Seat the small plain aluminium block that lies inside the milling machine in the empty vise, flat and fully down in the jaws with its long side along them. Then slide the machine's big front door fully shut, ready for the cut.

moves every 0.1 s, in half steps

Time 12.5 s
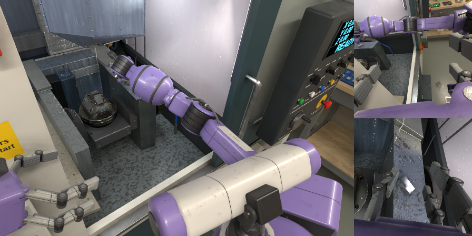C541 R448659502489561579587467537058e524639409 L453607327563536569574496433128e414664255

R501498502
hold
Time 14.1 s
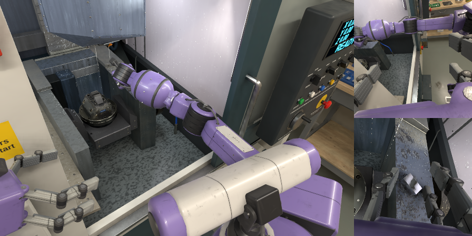C541 R448668504488561579587468538058e525641410 L453607327563536569574496433128e414664255

hold
hold
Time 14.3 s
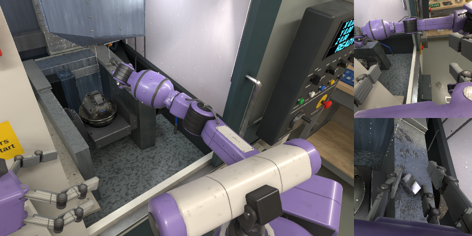C541 R449667505489560579587467537043e525641410 L453607327563536569574496433128e414664255

hold
hold
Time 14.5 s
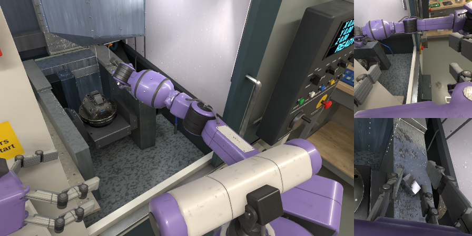C541 R449667505489560579587467537042e525641410 L453607327563536569574496433128e414664255

hold
R496508498500500503500
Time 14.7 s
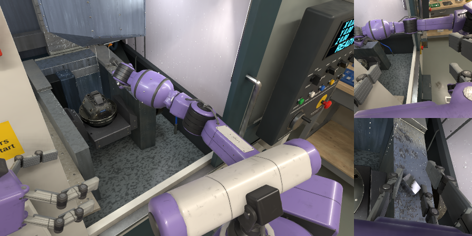C541 R449668505489560579587467537042e525641410 L453607327563536569574496433128e414664255

hold
hold
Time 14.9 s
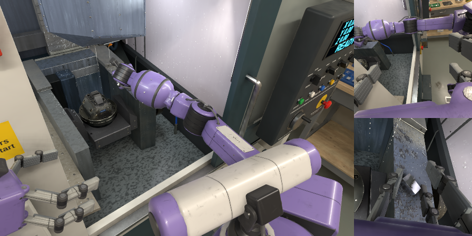C541 R449668505489560580587467537042e526641410 L453607327563536569574496433128e414664255

hold
R497492497498500501500
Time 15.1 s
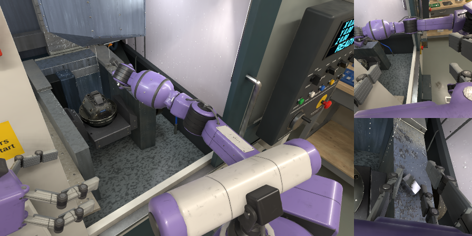C541 R449668505489560579587467537042e526641410 L453607327563536569574496433128e414664255

R495478494500498500500e508478503
R481466485500486500500e523470511
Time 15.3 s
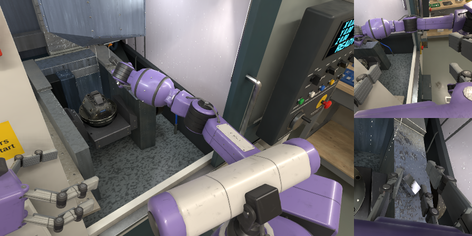C541 R448666504489560579587467537042e527639410 L453607327563536569574496433128e414664255

R468468472500472500500e536480519
R462478466500466500500
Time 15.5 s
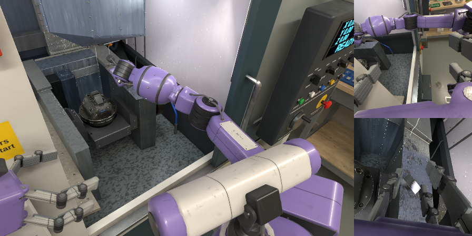C541 R444661500478559578581467548042e530637413 L453607327563535569574496433128e414664255

R461488468500464500500
R458494468500466500500
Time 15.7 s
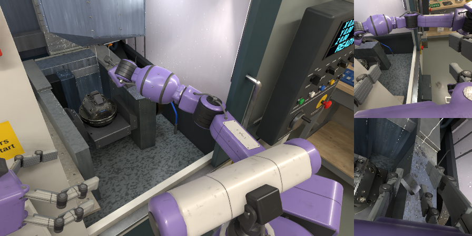C541 R440660497468559574574467559042e534637415 L453607327563536569574496433128e414664255

R458494465498466501500
R458494465498466501500
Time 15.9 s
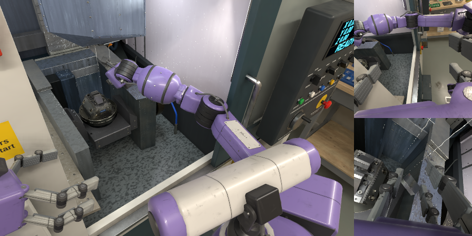C541 R435660493459560569566467568042e536637415 L453607327563536569574496433128e414664255

R460496466500464500500
R460500466500464500500
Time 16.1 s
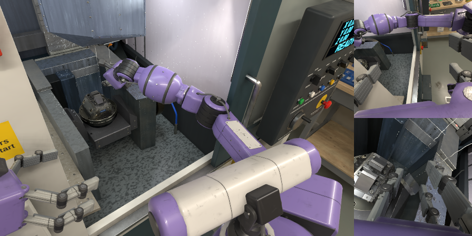C541 R432659490452560565559467574042e537638416 L453607327563536569574496433128e414664255

R461502465500466500500
R461502465500466500500
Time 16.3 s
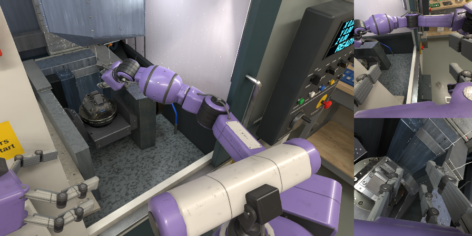C541 R427660486444560558548467581042e537639416 L453607327563536569574496433128e414664255

R462504466498468501500
R468506470498472501500
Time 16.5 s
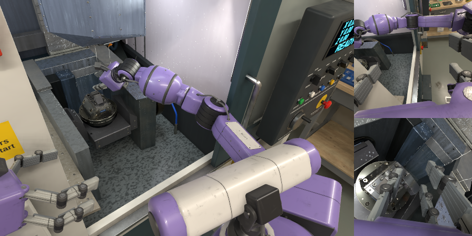C541 R422660481436560548536467587042e537639416 L453607327563536569574496433128e414664255

R472508474500476500500
R476506479500480500500
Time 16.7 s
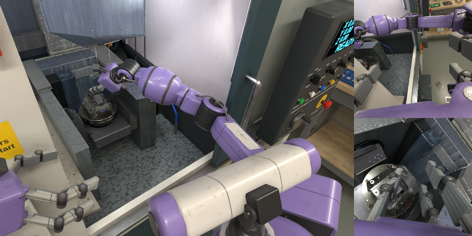C541 R420661479433560544530467590042e536640415 L453607327563536569574496433128e414664255

R481504485501484502500
R489502491501490502500
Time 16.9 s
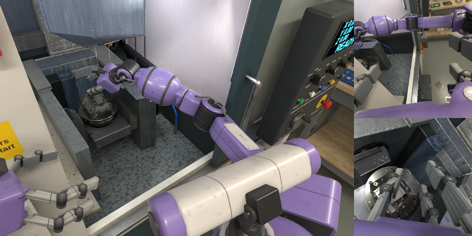C541 R417661477430559539523467591042e535641415 L453607327563536569574496433128e414664255

hold
hold
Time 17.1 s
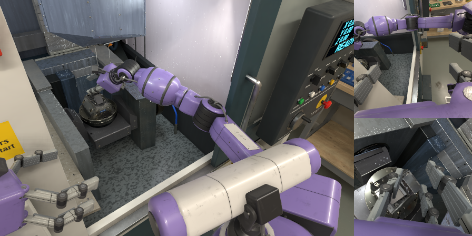C541 R417661477429559539523467592042e534641415 L453607327563536569574496433128e414664255

R500506500500502500500
R498512501499504498500
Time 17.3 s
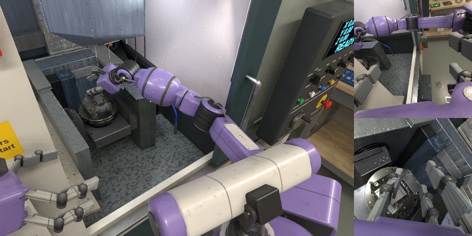C541 R417662477430559539523467591042e535641415 L453607327563536569574496433128e414664255

R498514501499504498500
R498510501
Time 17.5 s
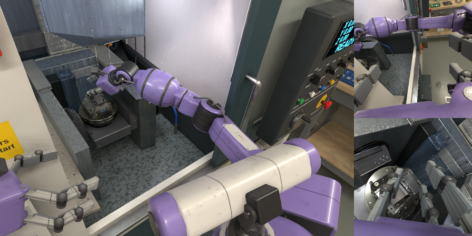C541 R417664477431560540524467591042e534642415 L453607327563536569574496433128e414664255

R500510500
R500508500
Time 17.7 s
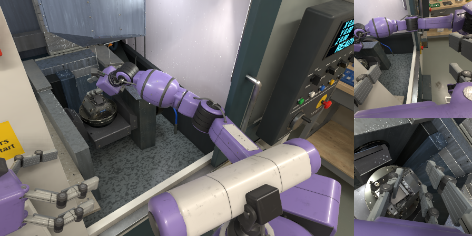C541 R417665477431560540524467591042e534642414 L453607327563536569574496433128e414664255

R500508500
R500506500
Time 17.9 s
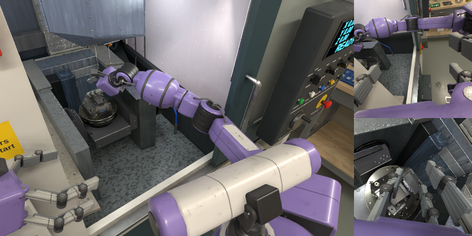C541 R417665477430559540524467591042e534642415 L453607327563536569574496433128e414664255

hold
hold
R500506500500500500516
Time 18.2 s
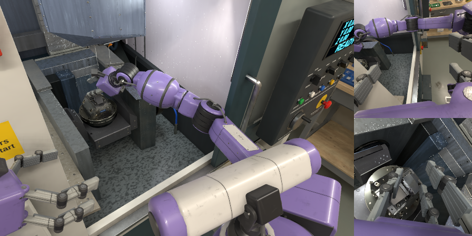C541 R417665477430559540524467591042e534643415 L453607327563536569574496433128e414664255

hold
hold
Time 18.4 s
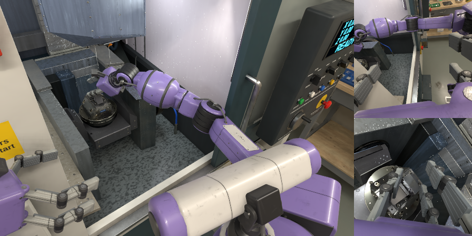C541 R417665477430559540524467591042e534643415 L453607327563536569574496433128e414664255

hold
hold
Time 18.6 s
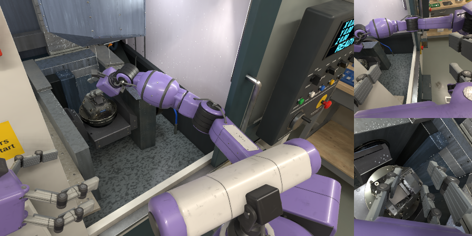C541 R417666477430559540524467591055e534643415 L453607327563536569574496433128e414664255

hold
hold
hold
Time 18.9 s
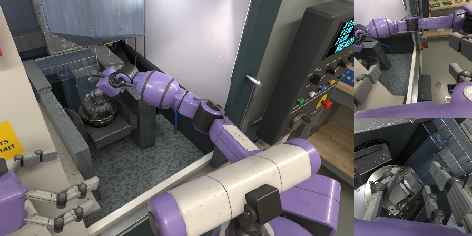C541 R417666477430559540524467591058e534643415 L453607327563536569574496433128e414664255

R502492499 L499500496
R503480500 L498500489
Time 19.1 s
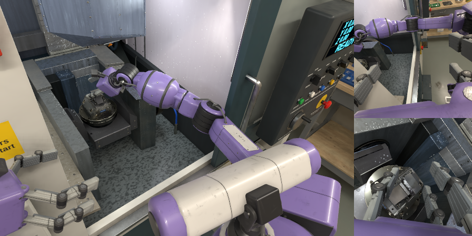C541 R417665477430559540524467591058e534643415 L453607327563536569574496433128e414664254

R512462487502502496500 L497500476
R524444463506508489500 L495500461
